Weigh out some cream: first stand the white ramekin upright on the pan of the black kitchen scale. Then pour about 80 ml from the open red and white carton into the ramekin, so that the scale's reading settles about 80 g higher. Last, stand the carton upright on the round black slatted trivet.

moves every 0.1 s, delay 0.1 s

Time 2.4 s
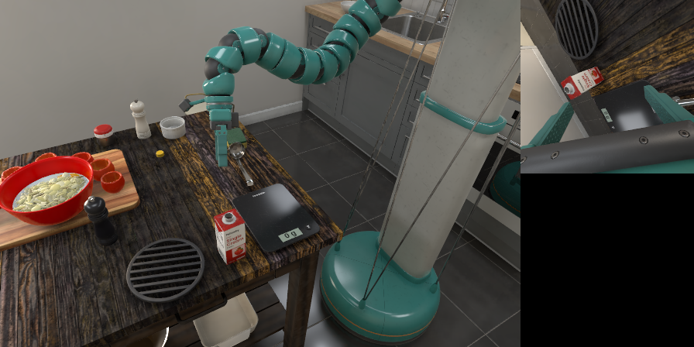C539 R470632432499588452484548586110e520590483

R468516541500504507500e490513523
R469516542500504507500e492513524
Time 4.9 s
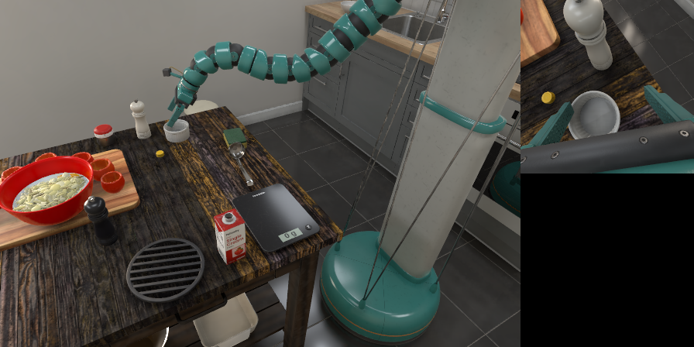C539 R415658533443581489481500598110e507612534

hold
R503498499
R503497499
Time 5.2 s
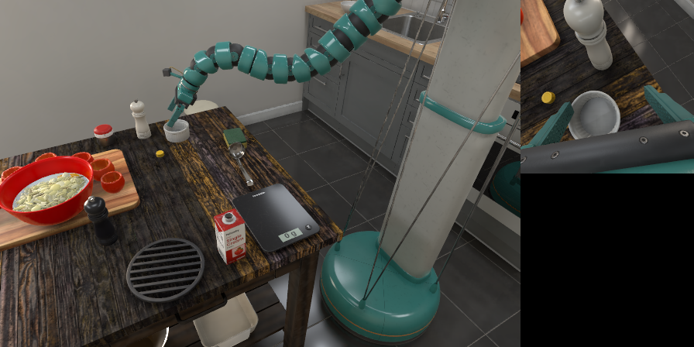C539 R415658533443581489481500598110e508612534

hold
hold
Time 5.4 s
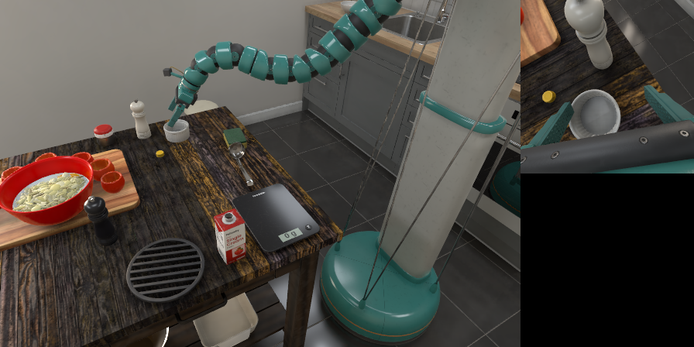C539 R416658533443581489481500598110e508612534

hold
R509497492500499500500
R517497486500498500500
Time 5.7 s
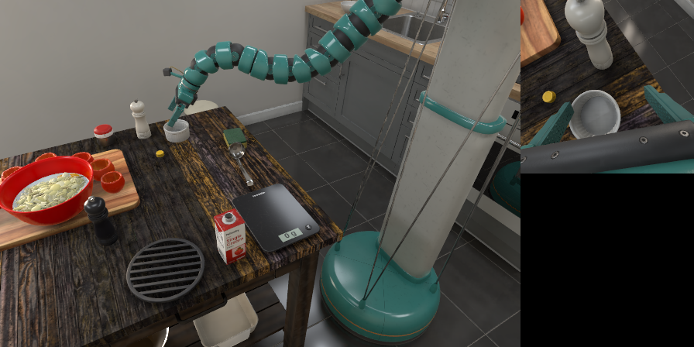C539 R416658533443581489481500598110e509613533

R518501484500498500500e513508484
R514508486500498500500e510508487
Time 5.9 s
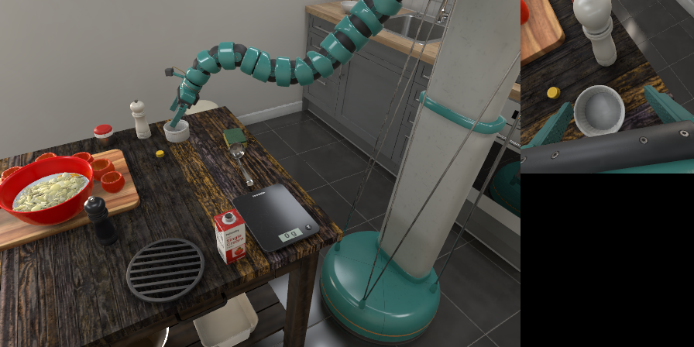C539 R420657529443581488480500598110e512615529

R505515490500498500500
R498521495
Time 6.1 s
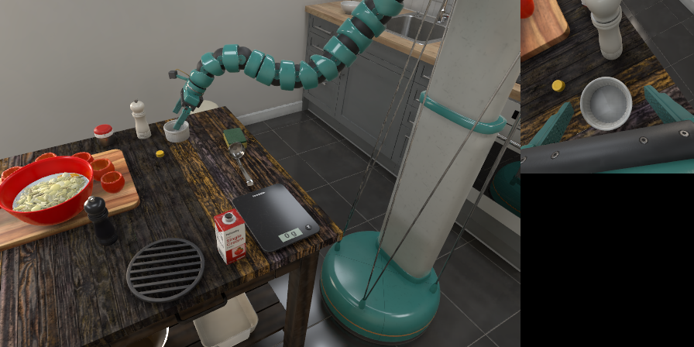C539 R422660527443581487478500598110e513616527

R495519499
R496514500
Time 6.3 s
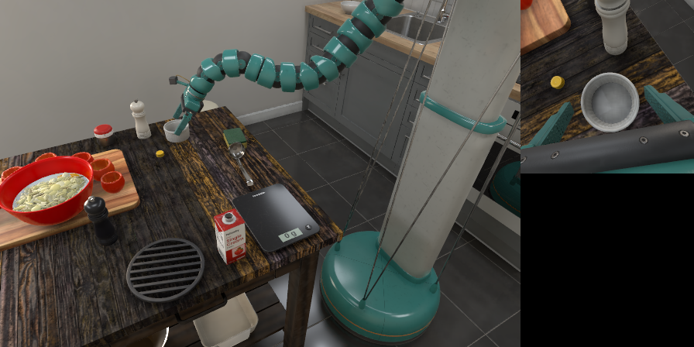C539 R421665526443581487478500598110e512617529

R499507499
hold
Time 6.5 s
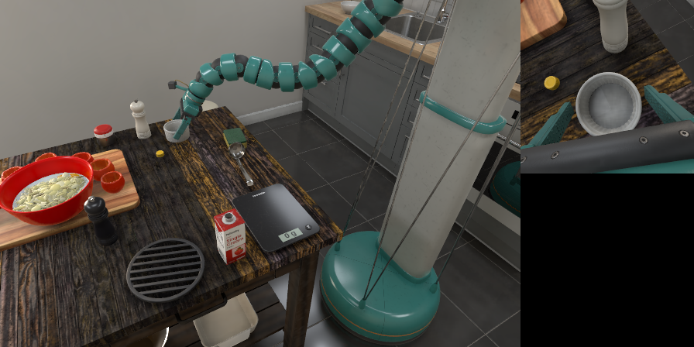C539 R420668526444581487478500597110e512618529

hold
hold
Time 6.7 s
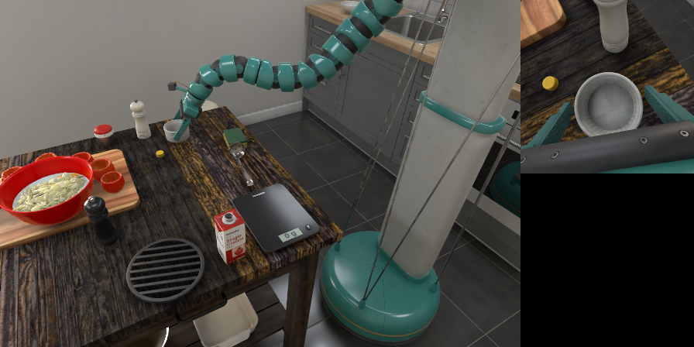C539 R420668526443581487478500598110e512618529

R501499500500500500472
hold
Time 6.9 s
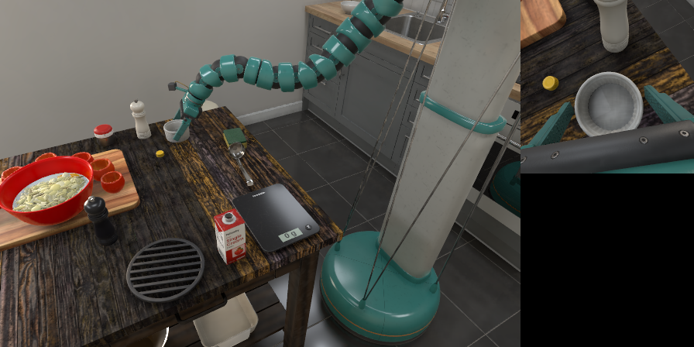C539 R420668526443581487478500598110e512618529

hold
hold
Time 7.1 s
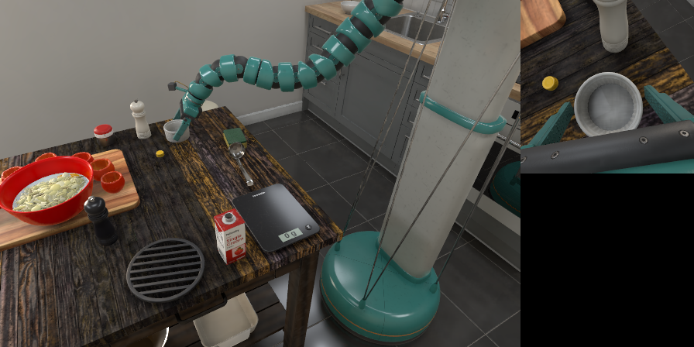C539 R420668526443581487478500598109e512618529

hold
hold
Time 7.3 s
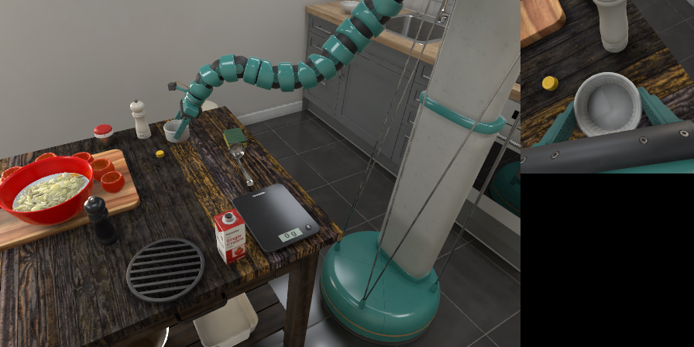C539 R420668526443581487478500598088e512618529

hold
hold
R502490497
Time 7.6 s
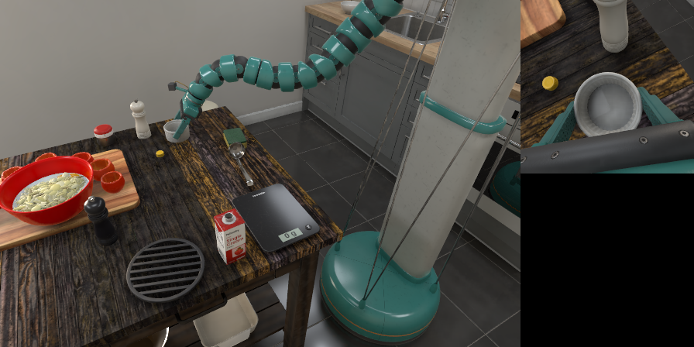C539 R420668526444582487478500598088e512618529

R504482492
R509477481
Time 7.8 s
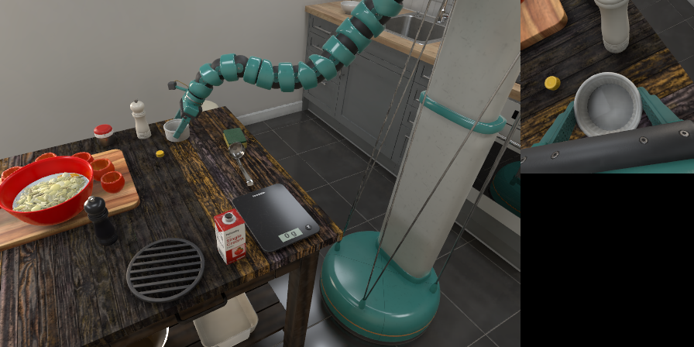C539 R420665525443581487478500598088e512617527

R516478469
R520480459
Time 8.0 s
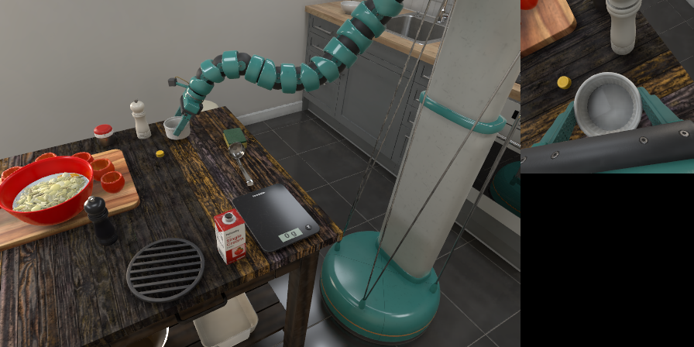C539 R423660519443581487478500598088e515617522

R523483454
R525486453
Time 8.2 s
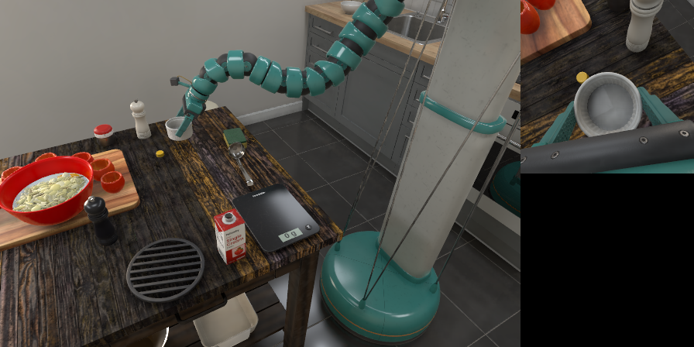C539 R428657509443581487478500598088e519617513

R527489453
R528489454
